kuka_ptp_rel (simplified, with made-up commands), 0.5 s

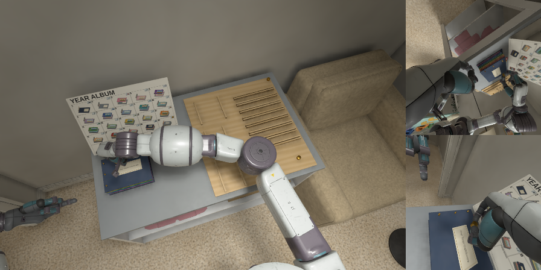R joints 133 -3 -87 71 78 -61 29, 792 366 101, -1 0 -100, 65 76 -1, 4, tips 24 40 133, 27 74 135, 8 56 79. L joints 125 82 -86 70 152 -100 85, 654 570 174, 1 -98 18, 0 18 98, 0, tips 44 -96 117, 40 -136 150, 8 -50 80. Torso joints 241. Base. Camera 341 113 1080, 42 -12 -90, -29 -96 0

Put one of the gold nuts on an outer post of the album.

R: PTP_REL {A1 -2.03, A2 -8.29, A3 0.52, A4 -12.79, A5 1.11, A6 1.71, A7 -6.82}
R: GRIP(0.0)
R: SET_thumb({thumb_x 1.4, thumb_y 0.3, thumb_z -0.5})
L: PTP_REL {A1 -0.02, A2 0.00, A3 -0.02, A4 0.10, A5 -0.03, A6 0.10, A7 0.04}
